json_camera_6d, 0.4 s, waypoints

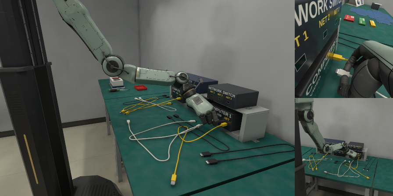R 314 125 824, 42 83 37, 24 29 -93, 0, tips 22 46 128, 24 74 130, 8 54 76, -13 52 67. Base. Camera 1211, -2 -95 -30
{"arm": {"position": [0.314, 0.125, 0.824], "rotation": [0.874, -0.479, 0.078, 0.241, 0.289, -0.927], "gripper": 0.000, "thumb": [0.022, 0.046, 0.128], "index": [0.024, 0.074, 0.130], "middle": [0.008, 0.054, 0.076], "ring": [-0.013, 0.052, 0.067]}, "base": [0.000, 0.000, 0.000]}

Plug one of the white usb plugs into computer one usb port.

{"arm": {"position": [0.327, 0.123, 0.831], "rotation": [0.893, -0.437, 0.106, 0.253, 0.293, -0.922], "gripper": 0.000, "thumb": [0.025, 0.062, 0.118], "index": [0.027, 0.057, 0.121], "middle": [0.008, 0.054, 0.076], "ring": [-0.013, 0.051, 0.068]}, "base": [0.000, 0.000, 0.000]}
